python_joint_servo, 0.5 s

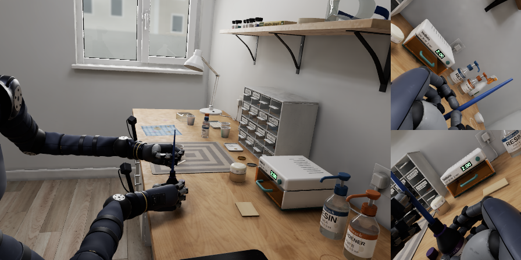R joints 38 -5 -79 78 -45 -45 159, 529 264 53, 37 90 -22, 93 -34 15, 33, tips 14 21 125, 21 70 126, 4 69 126, -13 65 122, -28 64 110. L joints -4 52 -5 105 139 -23 5, 534 262 148, 27 -96 4, -96 -27 2, 0, tips 18 -36 106, 19 -53 108, 7 -44 64, -10 -41 58, -22 -41 52. Torso joints 612. Camera 371 -596 495, 24 93 -28, 97 -23 7
right.servo_j([0.671, -0.082, -1.371, 1.353, -0.793, -0.791, 2.780])
right.gripper.move(0.033)
right.move_thumb(0.014, 0.021, 0.125)
right.move_index(0.021, 0.070, 0.126)
right.move_middle(0.004, 0.069, 0.126)
right.move_ring(-0.013, 0.065, 0.122)
right.move_little(-0.028, 0.064, 0.110)
left.servo_j([-0.064, 0.913, -0.081, 1.838, 2.423, -0.395, 0.095])
left.gripper.move(0.000)
left.move_thumb(0.018, -0.036, 0.106)
left.move_index(0.019, -0.053, 0.108)
left.move_middle(0.007, -0.044, 0.064)
left.move_ring(-0.010, -0.041, 0.058)
left.move_little(-0.022, -0.041, 0.052)
torso.move(0.612)

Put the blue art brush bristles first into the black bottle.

right.gripper.move(0.018)
right.move_thumb(0.016, 0.043, 0.120)
right.move_index(0.020, 0.057, 0.123)
right.move_middle(0.004, 0.064, 0.124)
right.move_ring(-0.012, 0.063, 0.121)
left.servo_j([-0.068, 0.891, -0.079, 1.821, 2.417, -0.411, 0.078])
left.move_thumb(0.018, -0.039, 0.104)
left.move_index(0.020, -0.049, 0.106)
left.move_middle(0.007, -0.045, 0.064)
left.move_ring(-0.011, -0.041, 0.057)
left.move_little(-0.021, -0.040, 0.053)
